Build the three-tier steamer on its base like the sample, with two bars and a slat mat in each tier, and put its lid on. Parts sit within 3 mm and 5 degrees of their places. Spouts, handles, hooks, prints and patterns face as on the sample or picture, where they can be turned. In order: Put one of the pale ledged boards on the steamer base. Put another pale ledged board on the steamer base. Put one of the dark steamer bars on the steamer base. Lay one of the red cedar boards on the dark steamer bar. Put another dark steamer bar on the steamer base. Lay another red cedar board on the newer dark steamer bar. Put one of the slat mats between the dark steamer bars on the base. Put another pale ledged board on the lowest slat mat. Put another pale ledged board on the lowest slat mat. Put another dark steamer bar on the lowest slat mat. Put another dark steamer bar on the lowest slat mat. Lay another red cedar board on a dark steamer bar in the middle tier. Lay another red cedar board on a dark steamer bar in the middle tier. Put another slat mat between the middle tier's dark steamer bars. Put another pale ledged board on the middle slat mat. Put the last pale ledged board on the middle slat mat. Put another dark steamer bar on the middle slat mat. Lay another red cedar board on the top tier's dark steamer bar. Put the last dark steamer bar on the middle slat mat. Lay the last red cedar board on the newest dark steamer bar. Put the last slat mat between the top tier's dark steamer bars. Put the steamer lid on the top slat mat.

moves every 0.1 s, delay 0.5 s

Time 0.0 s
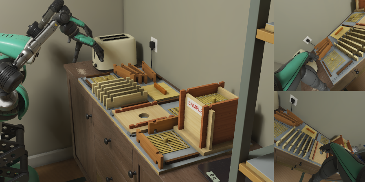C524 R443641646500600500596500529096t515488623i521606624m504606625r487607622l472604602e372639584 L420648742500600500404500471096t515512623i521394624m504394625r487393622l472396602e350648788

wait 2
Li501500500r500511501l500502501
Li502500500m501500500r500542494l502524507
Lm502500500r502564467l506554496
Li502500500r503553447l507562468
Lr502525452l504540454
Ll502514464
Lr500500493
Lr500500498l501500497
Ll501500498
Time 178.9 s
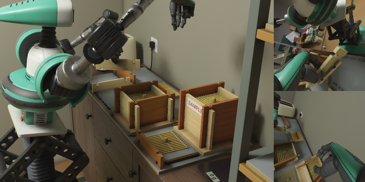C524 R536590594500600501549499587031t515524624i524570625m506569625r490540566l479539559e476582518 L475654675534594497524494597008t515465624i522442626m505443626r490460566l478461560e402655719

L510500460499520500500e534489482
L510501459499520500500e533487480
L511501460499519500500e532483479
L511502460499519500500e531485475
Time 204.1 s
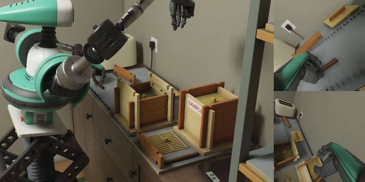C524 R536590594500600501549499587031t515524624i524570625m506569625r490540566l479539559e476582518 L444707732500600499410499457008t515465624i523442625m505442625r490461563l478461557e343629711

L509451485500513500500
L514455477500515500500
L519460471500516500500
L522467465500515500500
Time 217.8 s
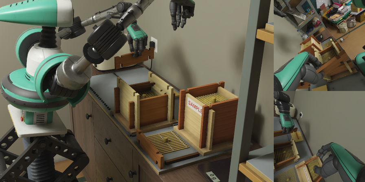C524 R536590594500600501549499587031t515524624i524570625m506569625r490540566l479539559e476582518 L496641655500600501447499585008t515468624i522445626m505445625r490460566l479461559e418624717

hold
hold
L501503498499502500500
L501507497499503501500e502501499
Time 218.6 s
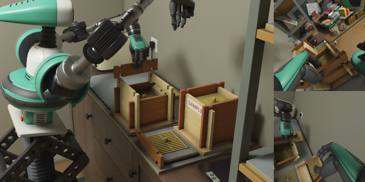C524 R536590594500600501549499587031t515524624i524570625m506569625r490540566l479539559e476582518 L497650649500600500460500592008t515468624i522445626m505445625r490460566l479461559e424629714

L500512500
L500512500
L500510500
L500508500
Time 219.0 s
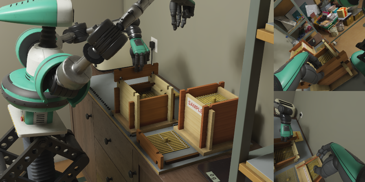C524 R536590594500600501549499587031t515524624i524570625m506569625r490540566l479539559e476582518 L498656648499600499462500593008t515468624i522445626m505445625r490460566l479461559e424630714

L500505500
hold
hold
L500500500t501491498i499504499m500504498
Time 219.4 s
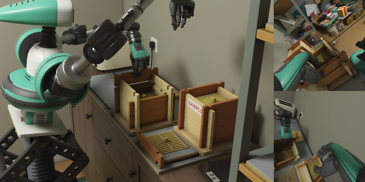C524 R536590594500600501549499587031t515524624i524570625m506569625r490540566l479539559e476582518 L498661648499600499462500593008t515468624i522445626m505445625r490460566l479461559e423633715

L500499500t500497499i500501499m500502499
Lt500501500i500499500m500499500
Lt500501500i500499500m500499500
Lt500502500i500498500m500498500
Lt500502500i500498500m500497500
Lt500506500i500493500m500493500
Li501491500m500491500
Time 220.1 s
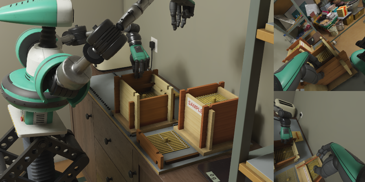C524 R536590594500600501549499587031t515524624i524570625m506569625r490540566l479539559e476582518 L498663648499600499462500593009t515468625i522444626m505445625r490460566l479461559e423634715

Lt500502500m501493500
Lt500499500m501496500
R500500499 Li501499500m501498500
R500500495500499500500 Lt500501500i501499500m500498500
R501502490499497500500 L499499500t500501500m500498500
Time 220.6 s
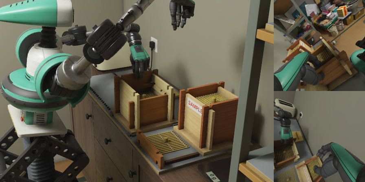C524 R536590594500600501549499587031t515524624i524570625m506569625r490540566l479539559e476582518 L498663648499600499462500593018t515473625i522439626m505440625r490460566l479461559e423634715

R502515481500494500500 L499493500
R503532472500490500500 L499485500
R504543467500488500500 L494478506500497500500
R504546466500487500500 L486475515500493500500
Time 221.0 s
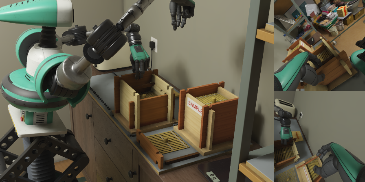C524 R536590594500600501549499587031t515524624i524570625m506569625r490540566l479539559e476582518 L498663648499600499462501593025t515473625i523433626m506434625r490460566l479461559e423634715

R503546468500487500500 L477483527501488500500
R502546470499487500500 L470492534501485500500e455494519
R502546471499487500500 L467499538500483500500e447496518
R503547470500487500500 L468500538500483500500
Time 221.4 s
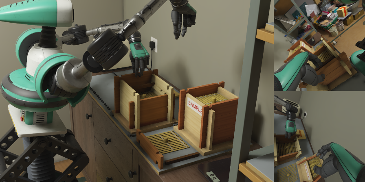C524 R537598585500600500539500592031t515524624i524570625m506569625r490540566l479539559e477587512 L497659648499600499462501592027t515474625i524433626m506432626r490460566l479461559e423633715

R504548470500487501500 L470503535501484500500
R504549472500487501500 L473505531501486500500
R503550475499487500500 L483510520500491500500
R502552478499487500500 L493512509500495501500
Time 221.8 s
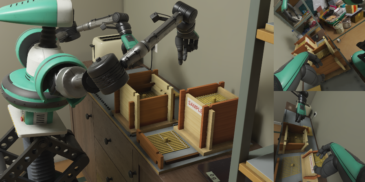C524 R539618571500600500521500598031t515524624i524570625m506569625r490540566l479539559e477602501 L487653660499600500446500584027t515474625i524433626m506432626r490460566l479461559e411630721

R502553481500487500500 L499510502
R503554483500488500500
R502554486500488500500
R501554489500487500500
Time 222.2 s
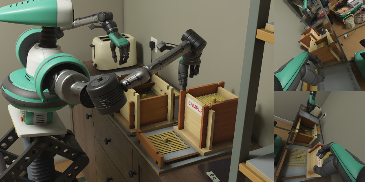C524 R541639559500600500503500600031t515524624i524570625m506569625r490540566l479539559e477615494 L475654674501600500429500570027t515474625i524433626m506432626r490460566l479461559e388630725

R500555493500487499500
R500555495500487499500
R500554497500489499500
R500551499500491499500
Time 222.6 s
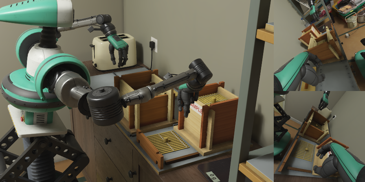C524 R542662551500600500484500599031t515524624i524570625m506569625r490540566l479539559e475624492 L475658675499600500427500568027t515474625i524433626m506432626r490460566l479461559e384631725

R500540500500494500500
R500526499
R500513500
R500504500500500499500
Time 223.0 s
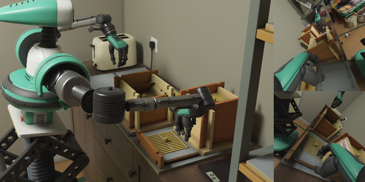C524 R542682549500600500468500595031t515524624i524570625m506569625r490540566l479539559e478624494 L474658675500600500427500568027t515474625i524433626m506432626r490460566l479461559e385631725

hold
R499499500
hold
Rt500502500i500497500m500498500
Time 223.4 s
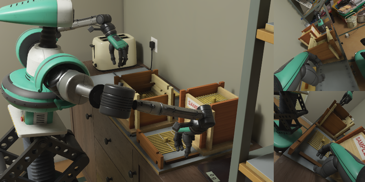C524 R542700548500600500459500591031t515524624i524570625m506569625r490540566l479539559e483623498 L475658675499600500427500568027t515474625i524433626m506432626r490460566l479461559e385631725

R500505500t500505500i500495500m500495500
R500510501i500495500
R500512501t500505500i500495500m500495500
R500511500t500504500i500495500m500495500
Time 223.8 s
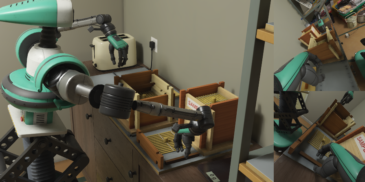C524 R542700549501600500459500591031t515524624i524570625m506569625r490540566l479539559e483623498 L474658675499600500427500568027t515474625i524433626m506432626r490460566l479461559e385631725

R500507500t500504500i500494500m500495500
Rt500504500i500494500m500495500
Rt500504500i500494500m500495500
Rt500504500i500494500m500495500
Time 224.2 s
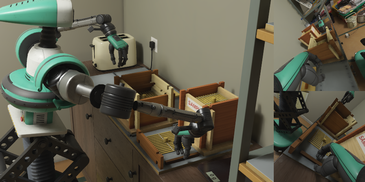C524 R542703549501600500459500591022t515528624i524565626m506565625r490540566l479539559e484623499 L474658675499600500427500568027t515474625i524433626m506432626r490460566l479461559e385631725

Rt500499500i500497500m500494500
Rt500504499i499497499m500498499
Rt500506500i498497499m499495498r500500499l500500499
Rt501514496i498494498m499494497
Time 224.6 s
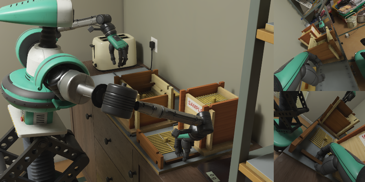C524 R542706549501600500459500591011t515533624i524559626m506559626r490540566l479539559e485624500 L474658675499600500427500568027t515474625i524433626m506432626r490460566l479461559e385631725

hold
Ri498494498
hold
Rt501511496
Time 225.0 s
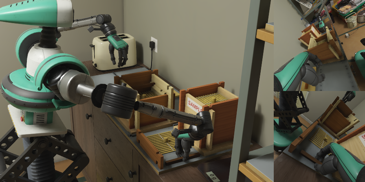C524 R542706549501600500459500591009t515531625i524556626m506556626r490540566l479539559e485624500 L474658675499600500427500568027t515474625i524433626m506432626r490460566l479461559e385631725

hold
hold
hold
hold
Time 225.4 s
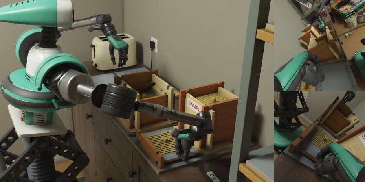C524 R542706549501600500459500591007t515533625i522556626m505556626r490540565l479539558e485624500 L474658675499600500427500568027t515474625i524433626m506432626r490460566l479461559e385631725

R500490500
R500478500
R499464500
R499454500
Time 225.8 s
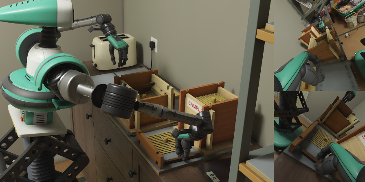C524 R542706549501600500459500591007t515533624i521556626m505555626r490540565l479539558e485624500 L474658675499600500427500568027t515474625i524433626m506432626r490460566l479461559e385631725

R500447500
R500445500
R500444501
R499444502
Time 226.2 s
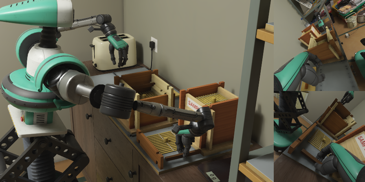C524 R542700549501600500459500591007t515533624i521556626m505555626r490540565l479539558e484623499 L475658675499600500427500568027t515474625i524433626m506432626r490460566l479461559e385631725

R497445507499502501500e501491502
R494448514500504501500
R489461527500505501500
R484474539500505500500
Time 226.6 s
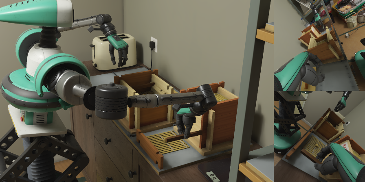C524 R542678549501600500460500591007t515533624i521556626m505555626r490540565l479539558e480622495 L474658675499600500427500568027t515474625i524433626m506432626r490460566l479461559e385631725

R480487547500505500500
R478493550500505500500
R478496551501505501500
R478497551501505500500
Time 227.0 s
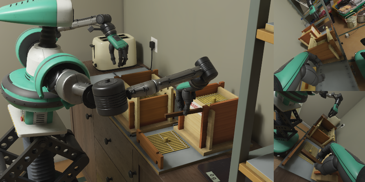C524 R540656553500600500463500593007t515533624i521556626m505555626r490540565l479539558e479618495 L474658675499600500427500568027t515474625i524433626m506432626r490460566l479461559e385631725

R478497551501506500500
R477497551501506500500
R478497552501505500500
R478497552501505500500
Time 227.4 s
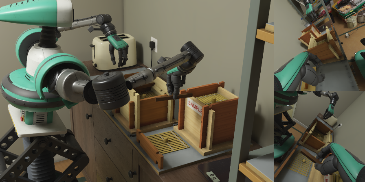C524 R532650572500600499470501595007t515533624i521556626m505555626r490540565l479539558e480614497 L474658675499600500427500568027t515474625i524433626m506432626r490460566l479461559e385631725

R478497551501505500500
R479499550501505500500
R481509543501505500500
R485519534501505500500
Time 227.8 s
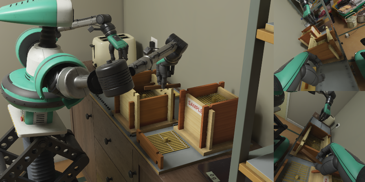C524 R522649594500600499477501597007t515533624i521556626m505555626r490540565l479539558e482606503 L474658675499600500427499568027t515474625i524433626m506432626r490460566l479461559e385631725

R492522519
R498520507
R501513500
hold
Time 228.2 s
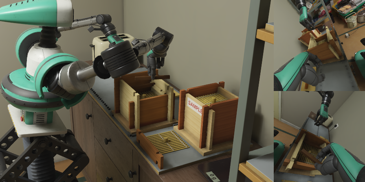C524 R513648615500600499484501599007t515533624i521556626m505555626r490540565l479539558e486596514 L474658675499600500427499568027t515474625i524433626m506432626r490460566l479461559e385631725

hold
hold
R500503501504499500500
R500507501507498501500
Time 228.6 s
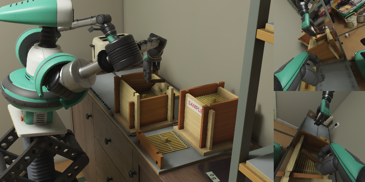C524 R510656622500600499488501599007t515533624i521556626m505555626r490540565l479539558e488593521 L474658675499600500427500568027t515474625i524433626m506432626r490460566l479461559e385631725

R500509500506495501500
R500510500503491501500
R500511500501487500500
R500511500500484500500
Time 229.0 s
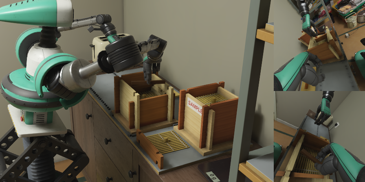C524 R510657622500600500487500599007t515533624i521556626m505555626r490540565l479539558e489594520 L474658675500600500427500568027t515474625i524433626m506432626r490460566l479461559e385631725

R500511500500482500500
R500510500500483500500
R500510500500487500500
R499509500500492500500
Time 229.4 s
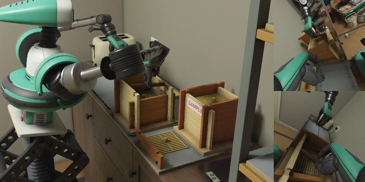C524 R510661622498600507478493597007t515533624i521556626m505555626r490540565l479539558e491599518 L474658675499600500427500568027t515474625i524433626m506432626r490460566l479461559e384631725

R499509500
R500507500
R500506500
R500505500
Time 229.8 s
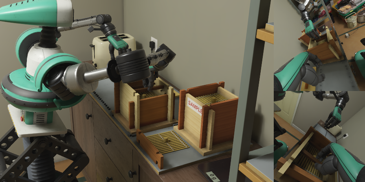C524 R510666622497600506455493589007t515533624i521556626m505555626r490540565l479539558e495604522 L474658675499600500427500568027t515474625i524433626m506432626r490460566l479461559e384631725

hold
hold
hold
Rt500506498i500497499m500497499
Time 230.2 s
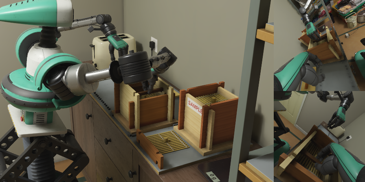C524 R510669622496600506451493587007t515533624i521556626m505555626r490540565l479539558e497606524 L474658675500600500427500568027t515474625i524433626m506432626r490460566l479461559e385631725

Rt501500500i500499500m500499500
Rt500499500i500501500m500501500
Rt500499500i500502500m500502500
Rt500498500i499503500m500503500
Rt500497500i499503500m500503500
Rt500493500i500509500m500509500
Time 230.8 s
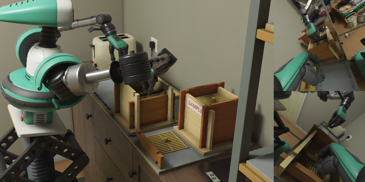C524 R510670622496600506451493587008t515532624i522556626m505555626r490540565l479539558e497607524 L474658675499600500427500568027t515474625i524433626m506432626r490460566l479461559e385631725

Rt500496500i502508499m501508499r500500501l500500501
Rt500499500i502506499
hold
R500498499t500499500i501502500m500503500
R500491498t500497500i501504500m500505500
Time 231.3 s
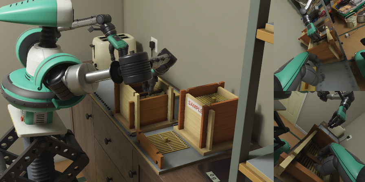C524 R510670622496600506451493587014t515530624i521559626m505558626r490540565l479539558e497607524 L474658675499600500427500568027t515474625i524433626m506432626r490460566l479461559e385631725

R500484496499502500500
R500485489498508501500
R499490480497513502500
R500496474497517503500
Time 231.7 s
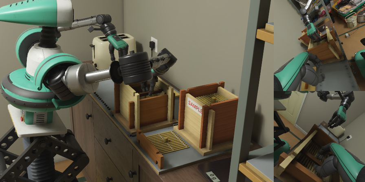C524 R510670622496600506451493587024t515527624i523567625m506566625r490540566l478539559e497607524 L474658675499600500427500568027t515474625i524433626m506432626r490460566l479461559e385631725

R500500473497518504500
R500503473497519504500
R500504473497518503500
R501505473498518503500
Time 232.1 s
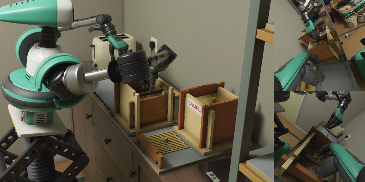C524 R510666620496600505455494589031t515524624i524570625m506571625r490540566l478539559e495605521 L474658675499600500427500568027t515474625i524433626m506432626r490460566l479461559e385631725

R500506473498518504500
R500507473498518504500
R500507473498518504500
R500507473498518504500
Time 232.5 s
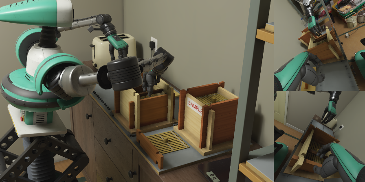C524 R510665609492600503480496598032t515524624i524571625m506571625r490540566l478539559e488606509 L474658675499600500427500568027t515474625i524433626m506432626r490460566l479461559e384631725

R500507474499518504500
R500508474499518505500e478563486
R500508474499518505500e477566493
R501509474499518504500e474558497
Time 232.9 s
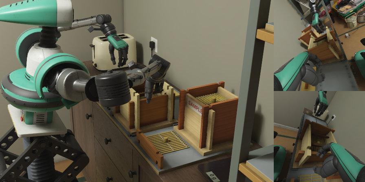C524 R510668597487599503507498600032t515524624i524571625m506571625r490540566l478539559e480614497 L474658675499600500427500568027t515474625i524433626m506432626r490460566l479461559e384631725

R501509472499518504500
R500510472499519504500
R500510472500519504500
R500511473500518504500
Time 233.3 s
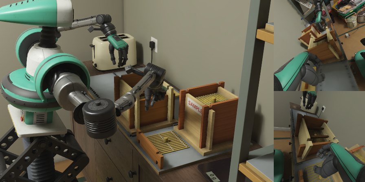C524 R510671586482598506533500594032t515524624i524571625m506571625r490540566l478539559e470636488 L474658675500600500427500568027t515474625i524433626m506432626r490460566l479461559e385631725

R500512473501518504500
R500514474501518504500
R500515475501518504500
R500517479501517504500
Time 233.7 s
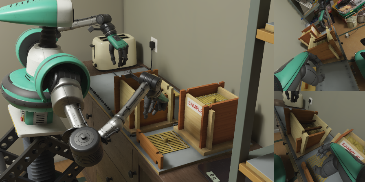C524 R510675576479597512557502582032t515524624i524571625m506571625r490540566l478539559e459658488 L474658675499600500427500568027t515474625i524433626m506432626r490460566l479461559e385631725

R499519484501516503500
R500517491501511502500
R500514497501506501500
R500508500500503501500
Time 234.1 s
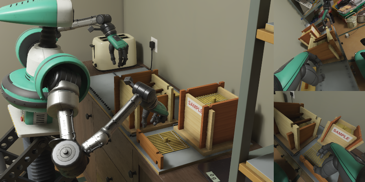C524 R510680565477595520577505564032t515524624i524571625m506571625r490540566l478539559e445669490 L474658675499600500427500568027t515474625i524433626m506432626r490460566l479461559e385631725

hold
hold
R500508500t500504500i500498500m500498500
R500517499499501499500t500506500i500496500m500496500
